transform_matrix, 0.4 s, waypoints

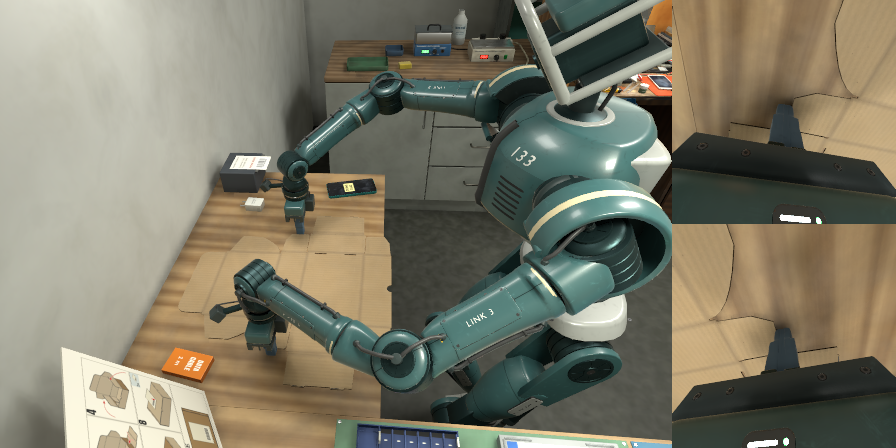R 562 -204 13, 0 -2 -100, 0 -100 2, 0. L 568 178 14, 0 1 -100, -1 -100 -1, 0. Base. Camera 357 690 798, 9 -76 -65, -100 -9 -4
right matrix: 1.000 0.000 0.002 0.562 0.000 -1.000 -0.015 -0.204 0.002 0.015 -1.000 0.013; gripper: 0.000
left matrix: 1.000 -0.008 -0.003 0.568 -0.008 -1.000 0.014 0.178 -0.003 -0.014 -1.000 0.014; gripper: 0.000
base: 0.000 0.000 0.000

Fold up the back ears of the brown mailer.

right matrix: 1.000 -0.001 0.000 0.562 -0.001 -1.000 0.002 -0.196 0.000 -0.002 -1.000 0.032
left matrix: 1.000 -0.008 -0.009 0.568 -0.008 -1.000 -0.001 0.171 -0.009 0.001 -1.000 0.032
